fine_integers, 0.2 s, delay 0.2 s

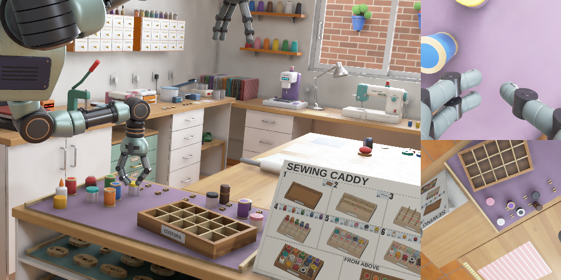R 625 4 1413, 0 0 -100, 0 100 0, 126, tips 0 -75 146, 12 74 147, -12 74 147. L 493 319 931, 0 0 -100, 74 -67 0, 16, tips 0 17 145, 12 -16 146, -12 -16 146. Base. Camera -165 -1189 1436, 52 83 -21, 85 -51 7
62508,379,141275,-4,-31379,40,12610,0,-7490,14558,1152,7364,14673,-1152,7365,14673,49251,31909,93065,28686,12783,-32,1640,0,1719,14489,1152,-1629,14636,-1151,-1631,14635,0,0,0

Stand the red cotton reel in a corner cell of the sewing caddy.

62392,304,141362,-2,-31380,32,12610,0,-7487,14559,1152,7360,14675,-1151,7360,14675,47668,33417,94124,28740,12654,-17,3876,0,3142,14490,1152,-3048,14635,-1151,-3050,14635,16,3,6
